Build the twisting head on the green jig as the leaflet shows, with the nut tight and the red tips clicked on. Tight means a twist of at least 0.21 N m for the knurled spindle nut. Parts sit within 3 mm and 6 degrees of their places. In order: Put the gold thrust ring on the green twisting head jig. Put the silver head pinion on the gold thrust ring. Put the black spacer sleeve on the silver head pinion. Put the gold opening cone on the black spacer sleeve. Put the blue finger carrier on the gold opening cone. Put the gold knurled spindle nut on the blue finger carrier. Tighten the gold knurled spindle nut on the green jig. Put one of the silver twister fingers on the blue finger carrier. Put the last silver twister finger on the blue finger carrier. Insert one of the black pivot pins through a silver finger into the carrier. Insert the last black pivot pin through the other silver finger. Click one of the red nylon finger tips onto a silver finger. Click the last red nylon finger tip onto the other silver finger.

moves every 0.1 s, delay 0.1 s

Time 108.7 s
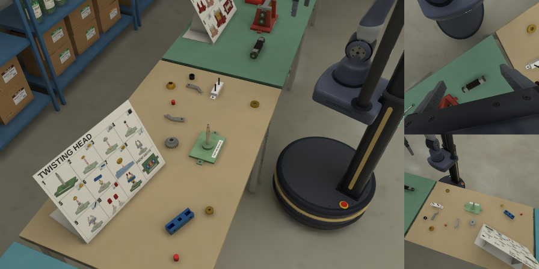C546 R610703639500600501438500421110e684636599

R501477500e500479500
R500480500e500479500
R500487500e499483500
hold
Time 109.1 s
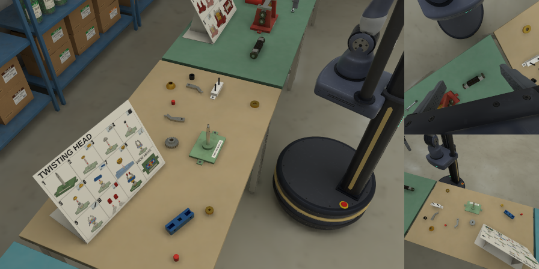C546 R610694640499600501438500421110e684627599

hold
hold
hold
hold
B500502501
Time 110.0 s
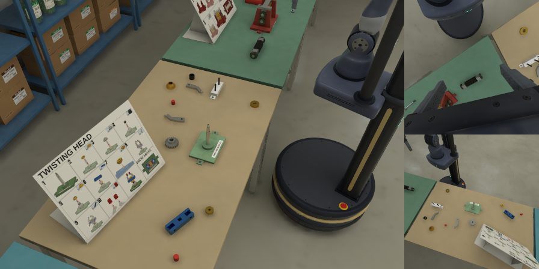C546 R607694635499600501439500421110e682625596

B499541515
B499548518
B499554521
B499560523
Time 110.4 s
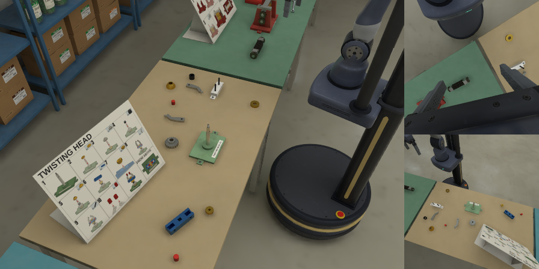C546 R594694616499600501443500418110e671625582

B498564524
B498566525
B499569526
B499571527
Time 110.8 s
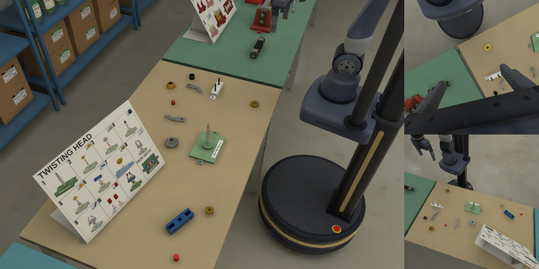C546 R576694586499600501449500414110e656625559

B498570527
B498568526
B498565525
B499561523
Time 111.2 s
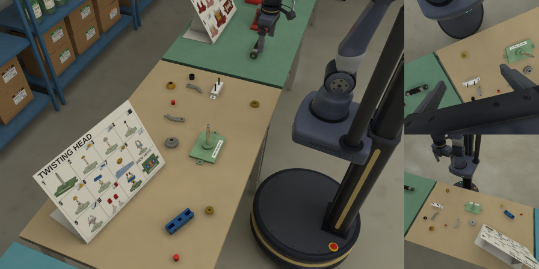C546 R559694552499600501456500410110e641625532

B499556521
B499551519
B499545517
B500538514
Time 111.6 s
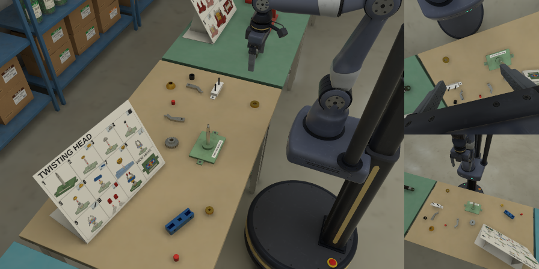C546 R548694525499600501462501407110e631625509

B500530511
B500520508
B500511505
hold
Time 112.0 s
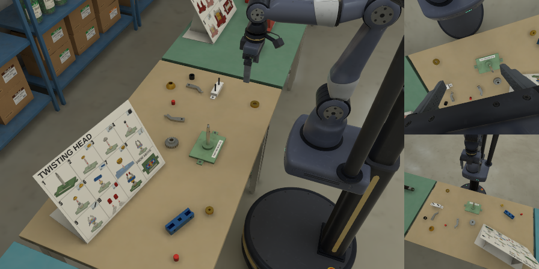C546 R543694512499600501465501406110e626625496

hold
hold
hold
hold
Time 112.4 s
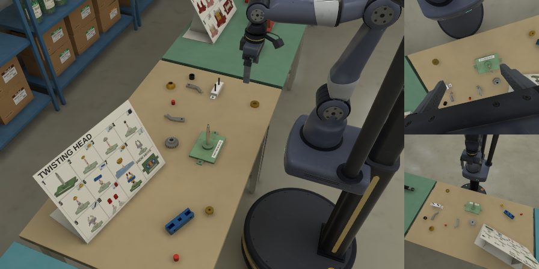C546 R543694512499600501465500406110e625625496

hold
R502507507499501499460
R504517514498502499460
R507530523497505498460
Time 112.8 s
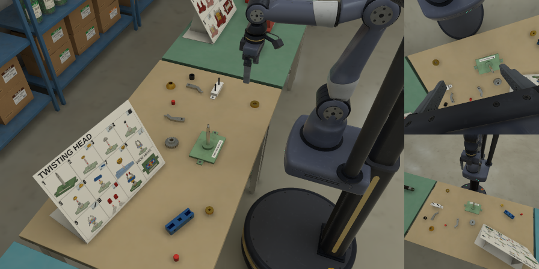C546 R543696513500600500464500407104e625625496

R510540530495507496464
R511547535494508494500
R512550537493510493500
R512550537493511493500
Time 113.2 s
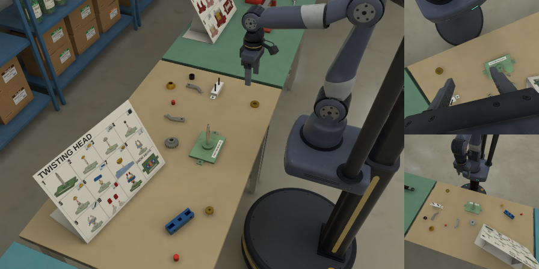C546 R547714527507599491454495411068e616624497

R512549536493511492500
R512549537493511491500
R513550539494512491500
R513548538494511491500
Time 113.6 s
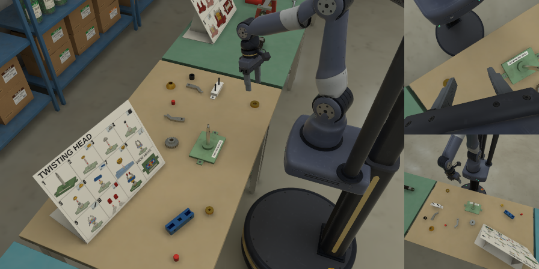C546 R552736543516596478439492421064e597628512

R513547539494510490500
R512547540495510490500
R512547540496510491500
R512546538496508492500
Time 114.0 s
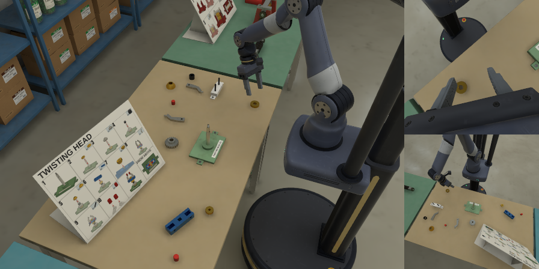C546 R558757560525590465426495433064e582640534

R510542533497506493500
R507535522498504494500
R504524510500502497500
R501511503501501499500
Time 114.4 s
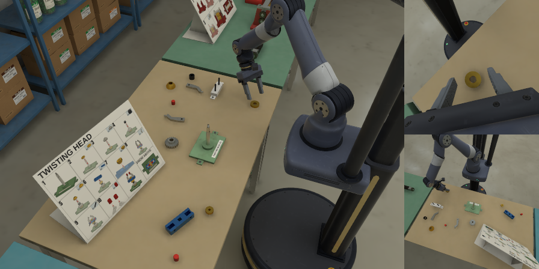C546 R561774572531586458421499439064e575656553

R500503501
hold
hold
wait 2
R501498499
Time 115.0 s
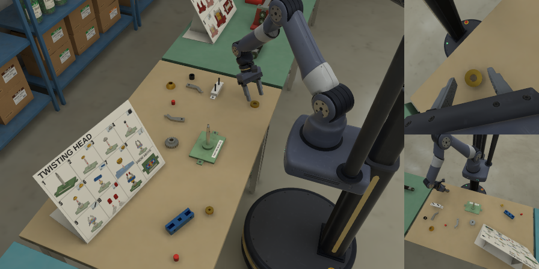C546 R561775572531586459420500440064e574659555

hold
hold
hold
R502506499
R503513498500501500500
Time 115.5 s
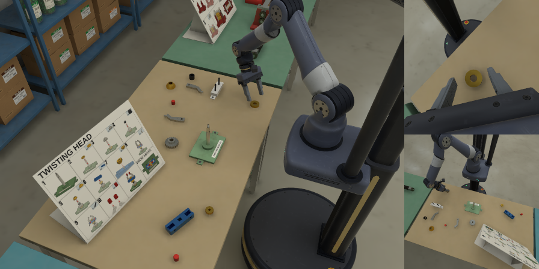C546 R561775572531586459420500440064e574658555

R503518498
R502519499
R501515500
R501511500
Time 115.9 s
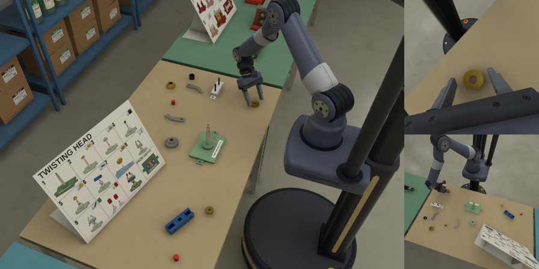C546 R562783572531586459420500441064e573663557

hold
hold
hold
R501500499500500500460
R500500499500500500460
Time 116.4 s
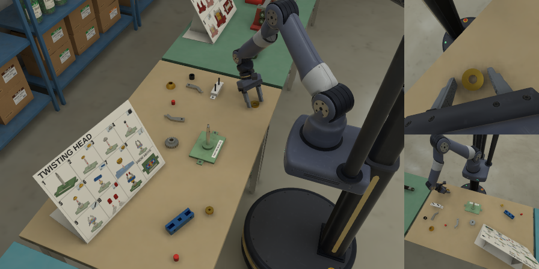C546 R562785572531586459420500440064e572664559

R500500500500500500460
R501499500500500500460
R501499500500500500460
R501499499500500500490
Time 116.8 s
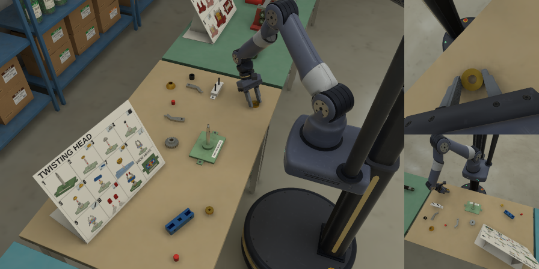C546 R562785572531586459420500440042e572665559

R500496499500500500490
R500490499500500500490
R498483497500501500500
R493476492501503500500
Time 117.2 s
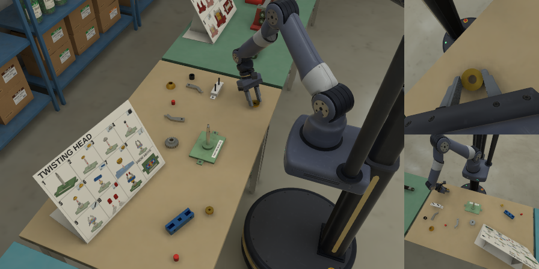C546 R562783572531586459420500440041e572663558

R483474481501507500500
R470477467501510501500
R461481458501513501500
R457482454501516501500
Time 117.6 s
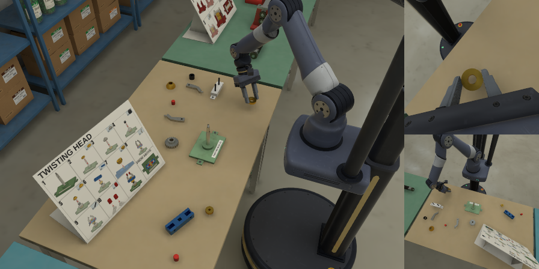C546 R555774564526587457414501448041e572656550

R458482454501518501500
R457480453501518501500
R458478455500518501500
R459475456499519500500
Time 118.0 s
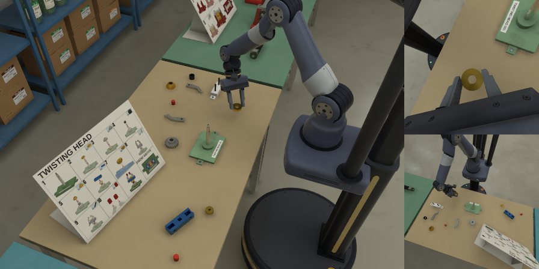C546 R536766544514588454404501471041e568649537

R459472457498518500500
R460470458498517501500
R463470461498515501500
R468473465498512500500
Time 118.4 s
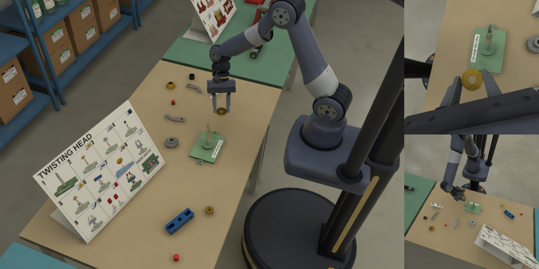C546 R518754524502587451400500497041e568643525

R475482473498509500500
R485496484498505500500
R493504494499502501500
hold
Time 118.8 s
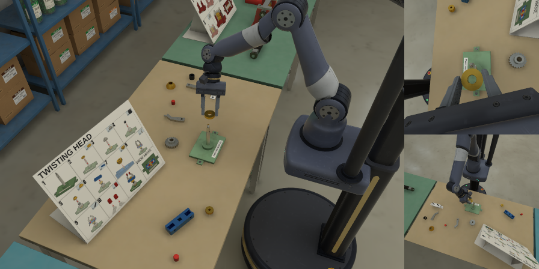C546 R507747513495586449401501510041e568641518

hold
hold
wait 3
R502499501
hold
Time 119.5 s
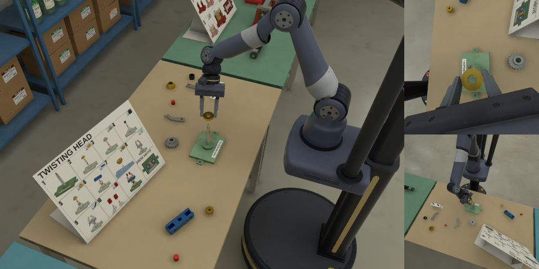C546 R507748512494586449401500511041e568641518

hold
hold
R500500491
R500501482
R500501481
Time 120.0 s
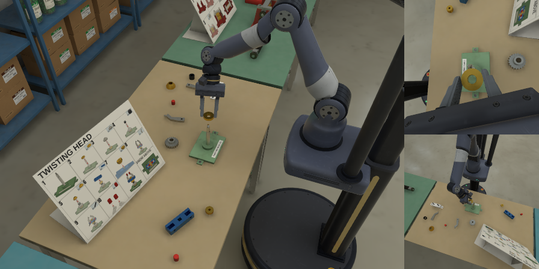C546 R507748511494586449401500511041e568641518

R500501486500501500500
R501504492
R501509497
R501514500
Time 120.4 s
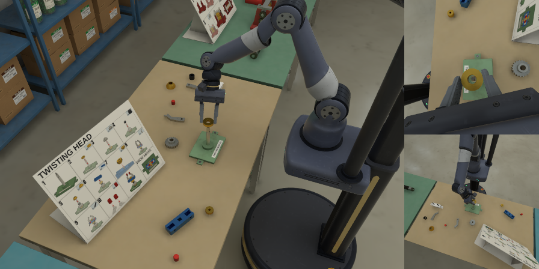C546 R506750505494586449401500512041e567641515

R501518501
R501522501
R501525500
R501531500
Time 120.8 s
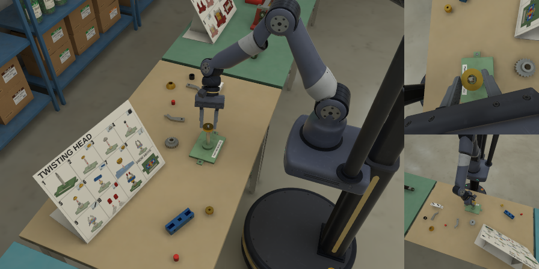C546 R506758505494586449401500512041e563644516

R502537501
R501537501
R501531501
R501520500
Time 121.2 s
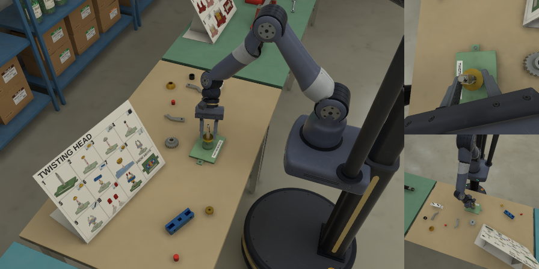C546 R506773505494586449401500512041e554653519

R501512500
hold
R501500501
hold
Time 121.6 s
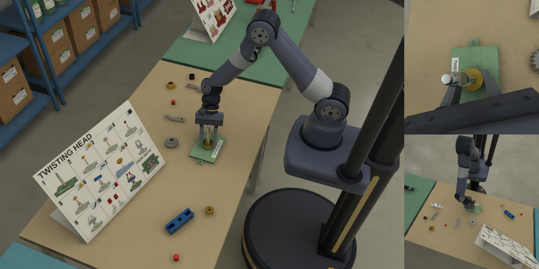C546 R506779505494586449401500512041e551656521

hold
R501500500500500500539
hold
hold
hold
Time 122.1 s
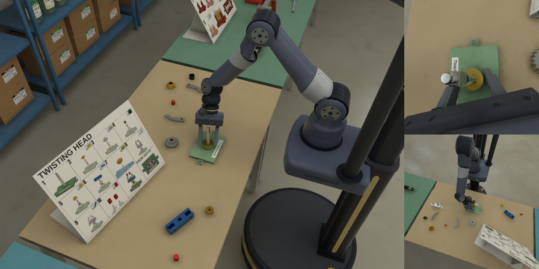C546 R506779505494586449401500512055e551657521

hold
hold
hold
hold
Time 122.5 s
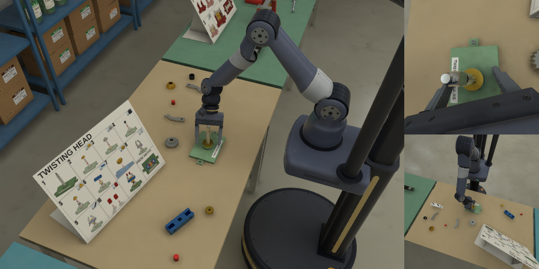C546 R506779505494586449401500512080e551657521

R502495503
R502487508
R500481514500501500500
R495479519500502500500
R482484522500505500500
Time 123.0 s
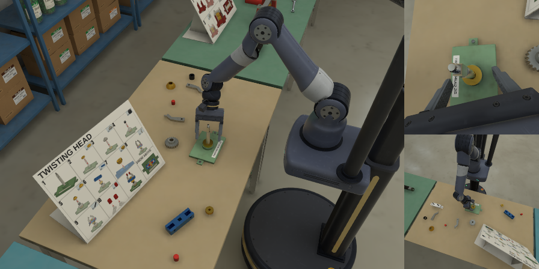C546 R506775508494586449401500512080e553654522

R464494523501508500500
R449501516501510500500
R440500506500512500500
R441499494500512500500
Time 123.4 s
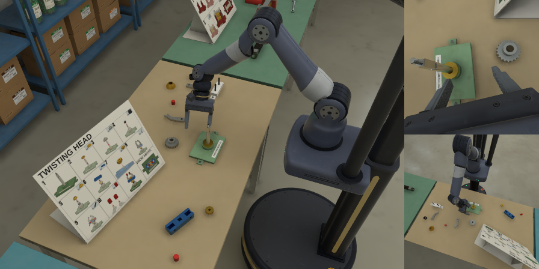C546 R492771517489586450403500523080e551658524

R449500484500511500500
R462504483500508501500
R480510488500505501500
R493510494499503501500
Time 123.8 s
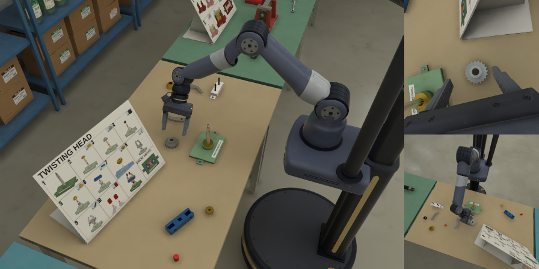C546 R470772512482586453407501537080e543667521

R498505497
hold
hold
hold
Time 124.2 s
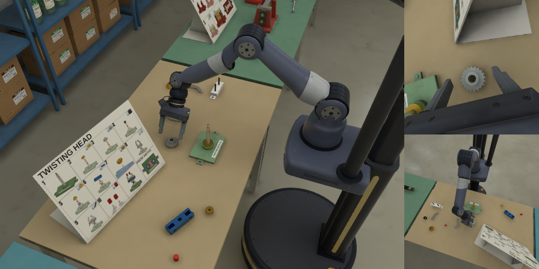C546 R468775510480586452408500540080e541669520

hold
R502506500
R502513499
R502518499
R502519499
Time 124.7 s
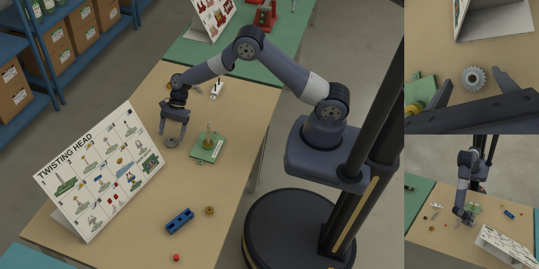C546 R468778510480586452408500540080e540671520

R502516500
R501511500
hold
hold
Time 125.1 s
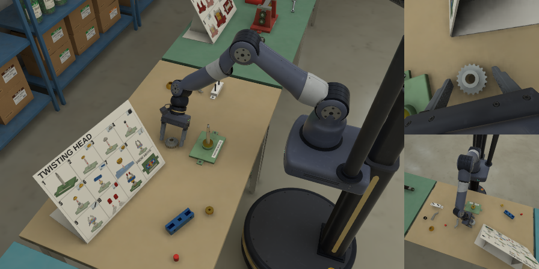C546 R468785510480586452408500539080e538675521

R501500500
hold
R501500500501500500460
R501500500501500500460
R502500500500500500460
